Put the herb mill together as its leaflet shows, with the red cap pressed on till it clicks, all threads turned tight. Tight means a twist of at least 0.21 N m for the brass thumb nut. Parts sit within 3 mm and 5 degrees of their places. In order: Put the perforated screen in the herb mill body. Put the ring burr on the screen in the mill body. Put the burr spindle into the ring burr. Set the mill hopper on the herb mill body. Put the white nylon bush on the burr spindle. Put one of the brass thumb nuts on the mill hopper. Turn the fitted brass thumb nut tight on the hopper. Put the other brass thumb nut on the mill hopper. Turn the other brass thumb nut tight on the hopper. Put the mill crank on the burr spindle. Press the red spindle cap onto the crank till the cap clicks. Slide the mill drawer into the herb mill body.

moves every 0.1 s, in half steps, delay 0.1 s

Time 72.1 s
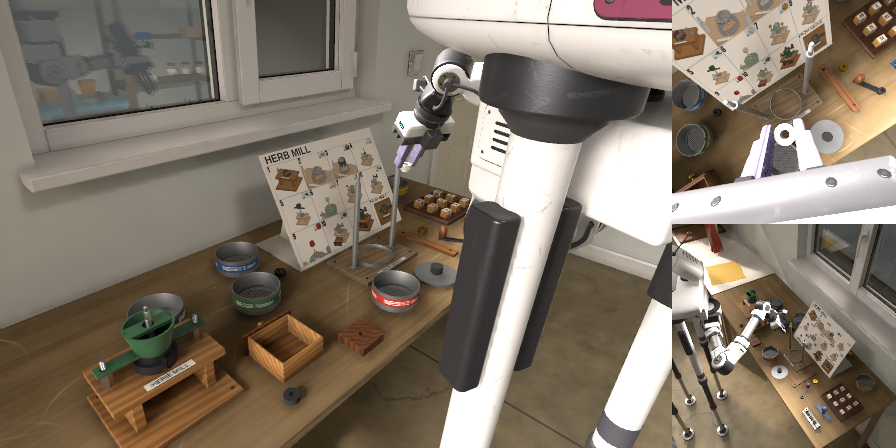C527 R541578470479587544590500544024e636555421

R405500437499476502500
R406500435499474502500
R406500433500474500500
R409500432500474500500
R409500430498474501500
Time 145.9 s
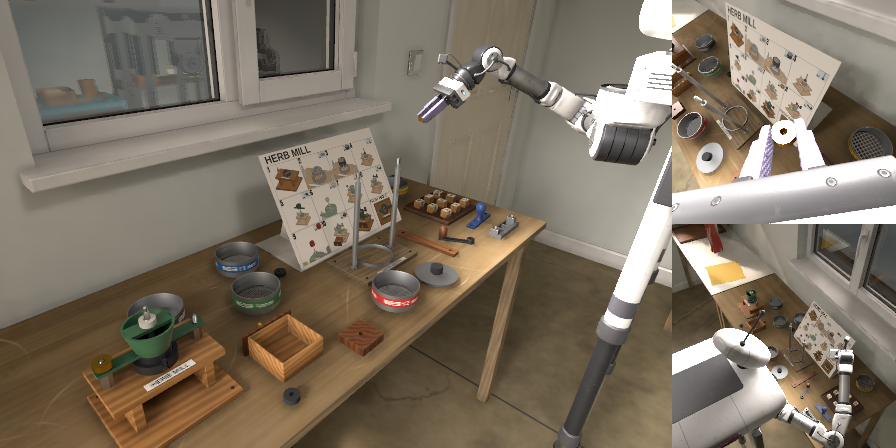C527 R567571554428568486480500598026e690569566

hold
B500502500
B499505500
B499509500
B499512500
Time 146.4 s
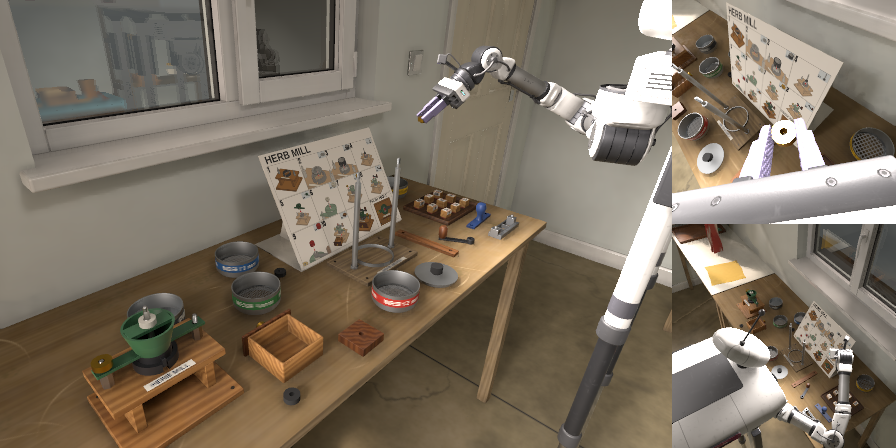C527 R566571553428568486480500598026e690570565

B498516500
B498520500
B498523499
B497526499
B497528500
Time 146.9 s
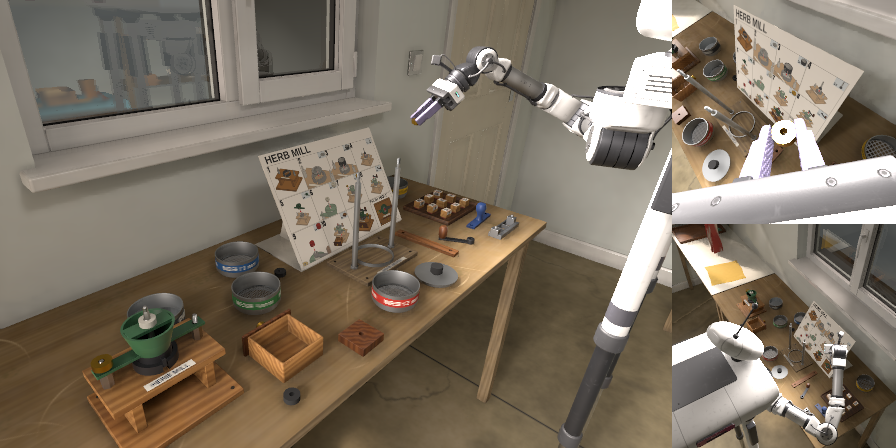C527 R560571545428568486480500598026e684570558

B497531500
B496534500
B496536499
B496538499
B496540499
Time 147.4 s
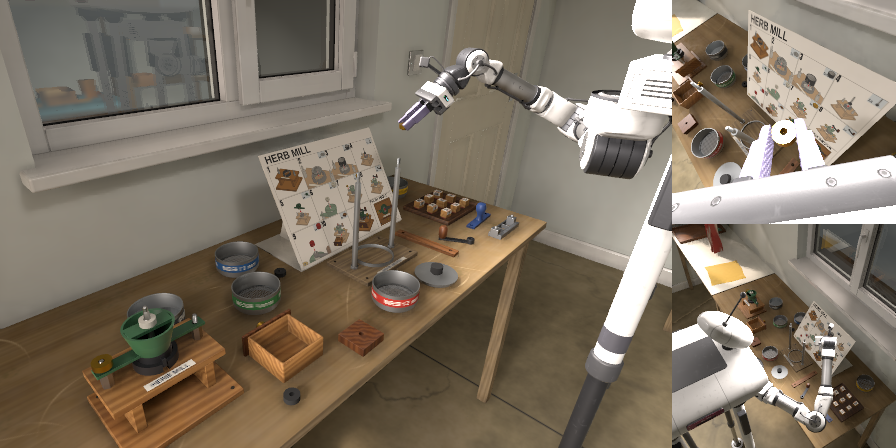C527 R549571530428568486481500598026e674570544

B495542500
B495543500
B495543500
B496544499
B496544499
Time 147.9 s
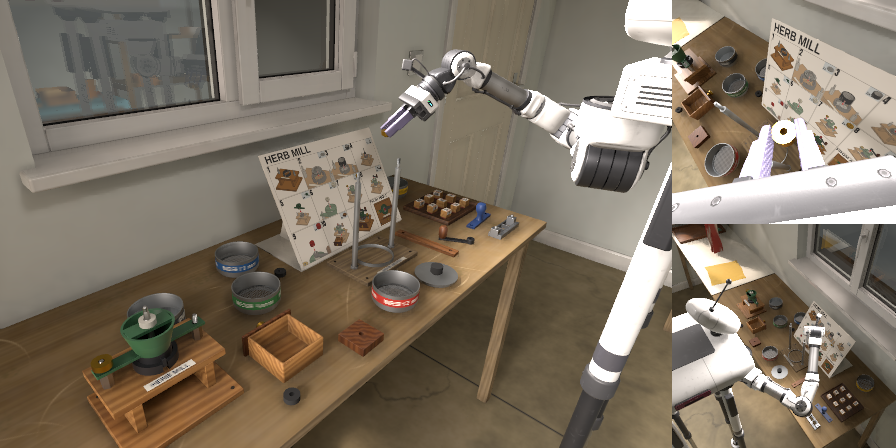C527 R535571512428568486481500598026e660570525

B495544499
B495544500
B495544500
B495543499
B496541499
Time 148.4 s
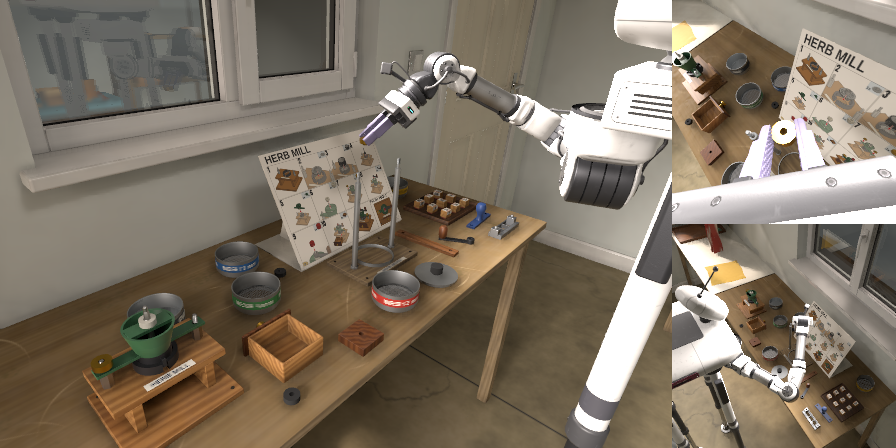C527 R521571493428568486481500598026e646570506

B496539499
B496538500
B496536500
B496534500
B497531499
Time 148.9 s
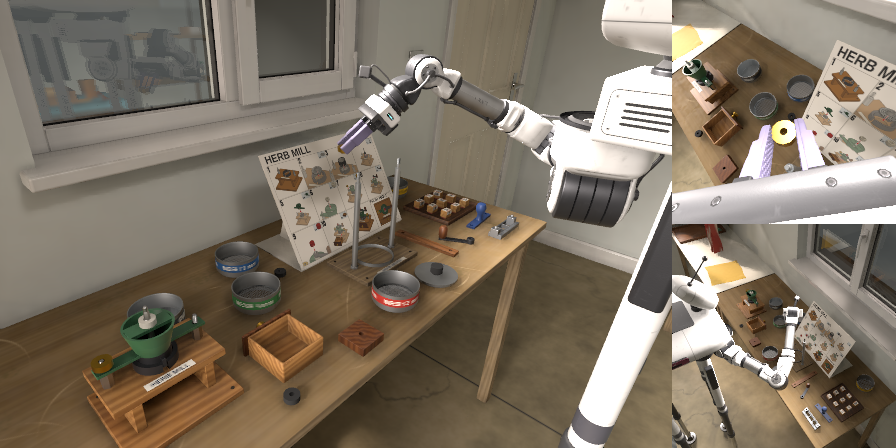C527 R508571476428568486481500598026e633570489

B497528499
B497525500
B497522500
B498519500
B499516500
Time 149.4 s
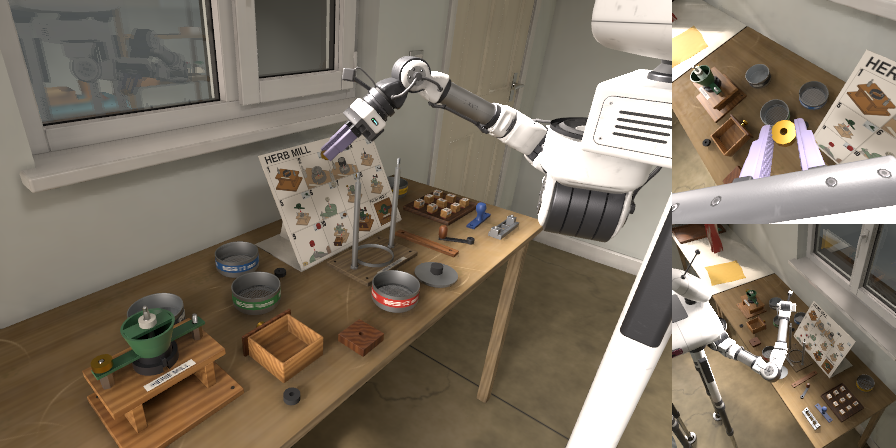C527 R500571465428568486481500598026e624570477

B499512500
B499508499
B499505500
hold
hold
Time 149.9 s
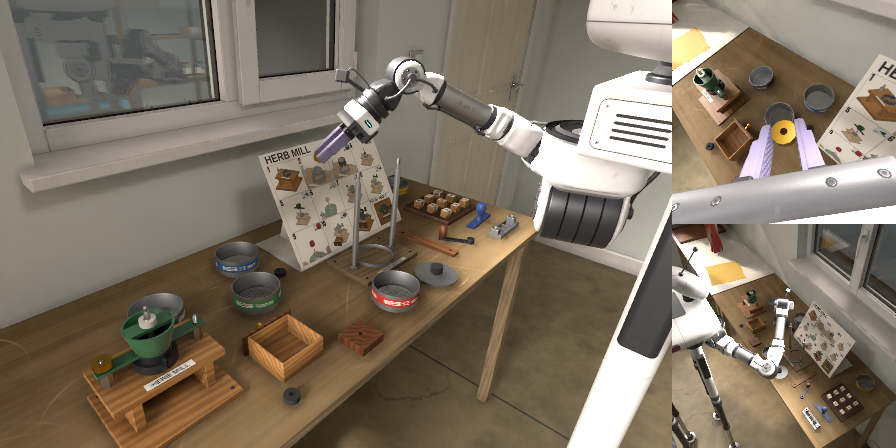C527 R497571461428568486481500598026e621570472

hold
R480518468499498502500
R460536435499498504500
R449546420499498504500
R448548417498496506500
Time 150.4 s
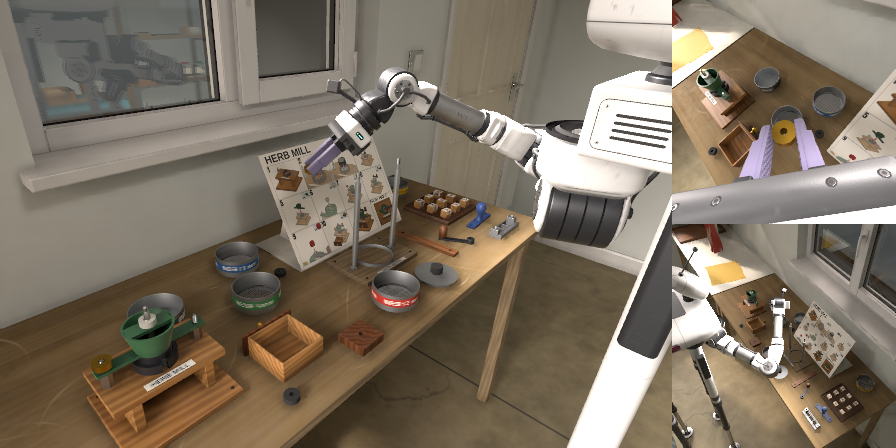C527 R491576452427567485480500598026e618571473

R446548415498496506500
R446548415498496506500
R448548417498496506500
R448546417498498506500
R446546415498498506500
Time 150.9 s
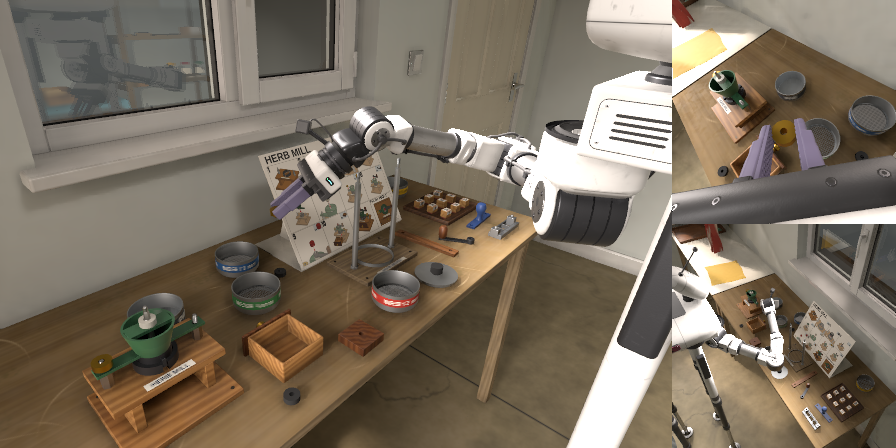C527 R476590429425563482477500597026e602575475

R446546415499496504500
R448546416499496504500
R448546417498498506500
R451546420498498506500
R455546428499496504500
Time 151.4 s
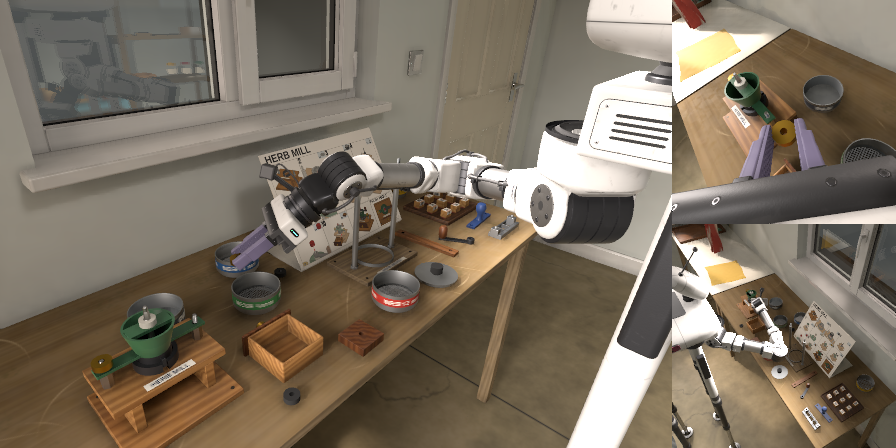C527 R462603406422559479474500597026e579585473

R469544452499498504500
R484540475
R494528490
R499512498
hold
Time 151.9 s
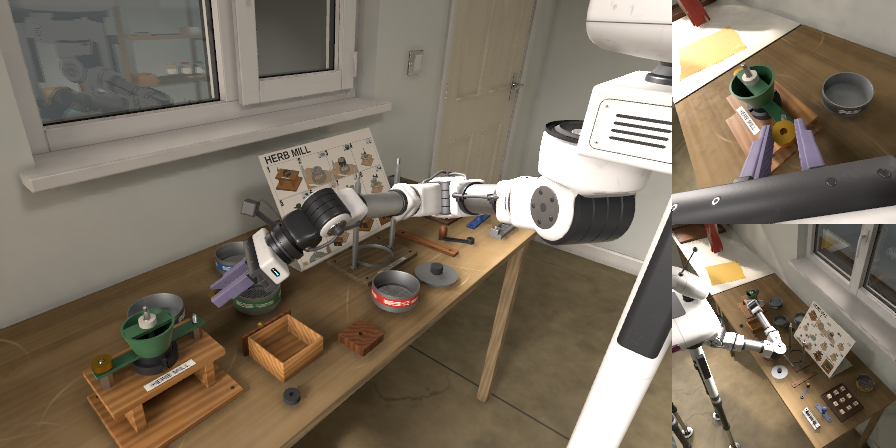C527 R456613397421558477473500596026e569595468

R500500500
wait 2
R472506490502500501500
R445512481
R451514483
R474512491
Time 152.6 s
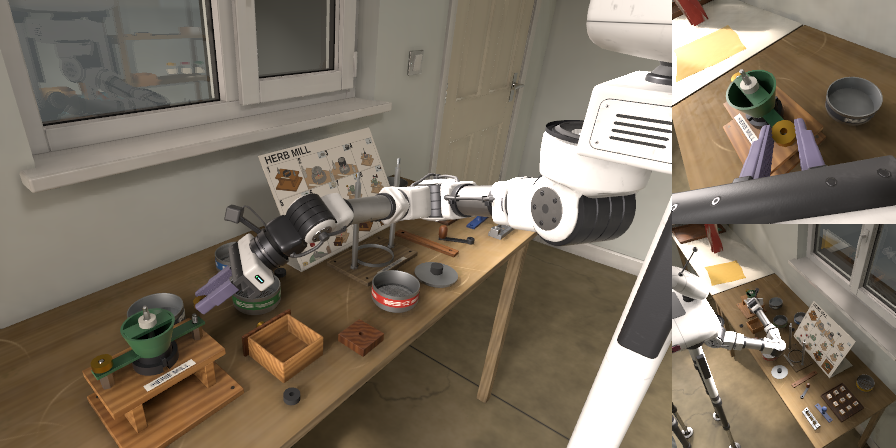C527 R448614394422558478472499596026e563595466

R491506495
R499504498
hold
hold
hold
R500504500502498501500
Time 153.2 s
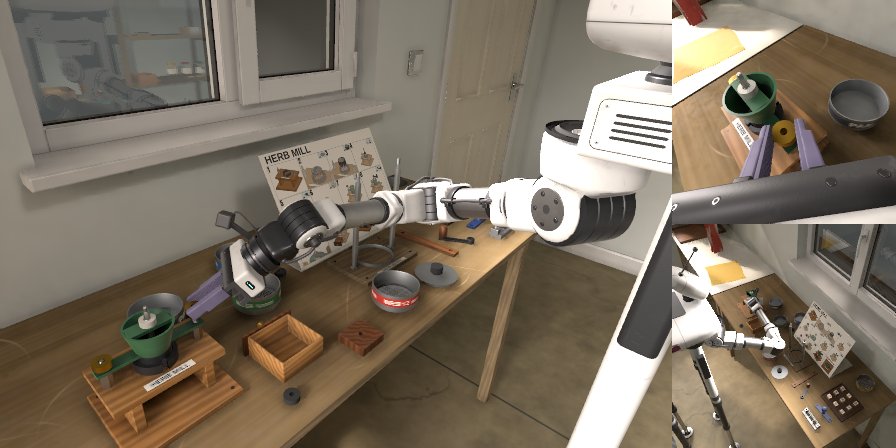C527 R446616394421558478473499596026e560597464

R500508500
R499510502
R499510502
R500512500
R500508500
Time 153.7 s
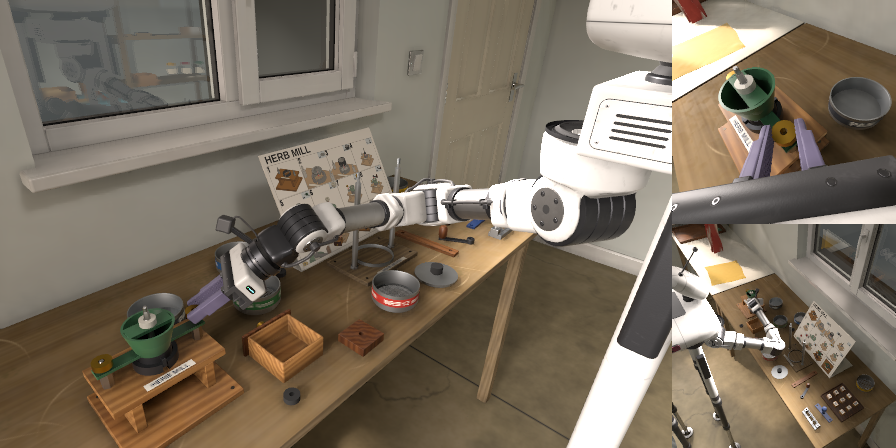C527 R446618394421558478472499596026e560597464

R500504500
hold
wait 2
R502500501500500500510
R502500501500500500508
hold
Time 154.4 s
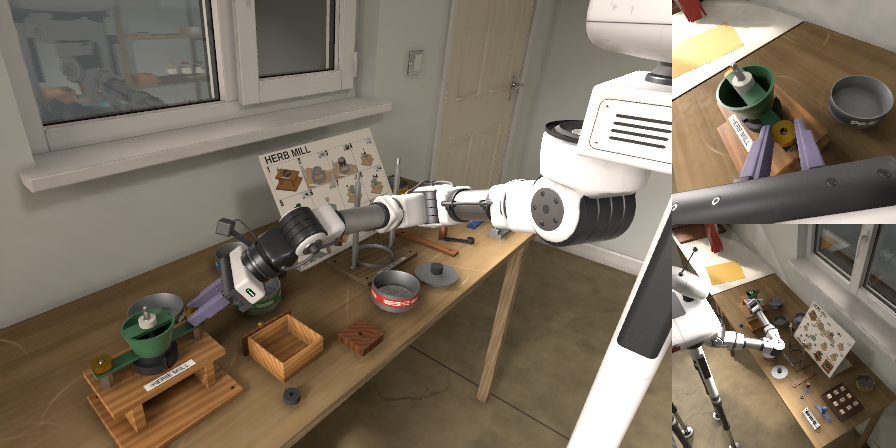C527 R446619394421558477472499596026e560598464

hold
R500500500502500492500
R500502500506500477500
R500502500511500468500
R502502501511498466500e445428497
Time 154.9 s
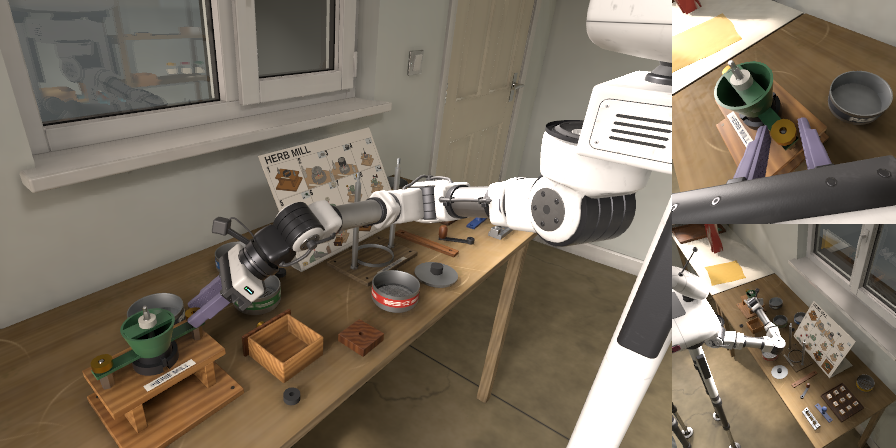C527 R446619394426564479472499596034e557594464

R502504499509498465500
R502502501509500465500
R502502499509500465500
R502502499511500466500
R502502501511500466500
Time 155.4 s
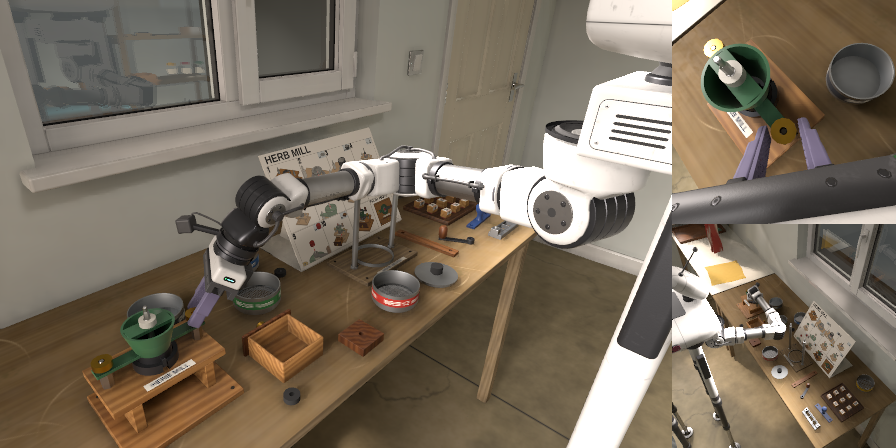C527 R447620394451586486471499596034e543578461

R502504501510500463500
R502504501510500463500
R502502501511500466500
R502502501511500466500
R502504501509500465500
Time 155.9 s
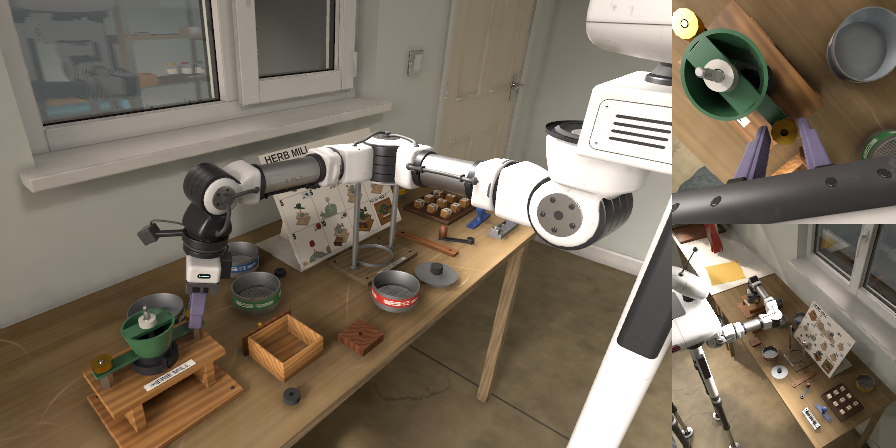C527 R447621394481598495471500596034e529568452

R502502501507500473500
hold
R500500500
hold
hold
